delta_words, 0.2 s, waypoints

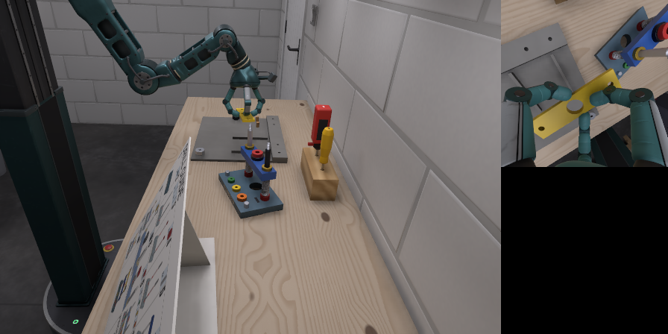R -2 400 995, 4 95 -31, -79 -16 -59, 33, tips 0 -30 137, 15 9 133, -24 14 137. Base. Camera 547, 2 51 86, 100 -4 0

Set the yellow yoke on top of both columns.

R right 6 up 36 near 50 ccw 3 tipleft 1 close 13t500504498i503502501m505495497 B500500500
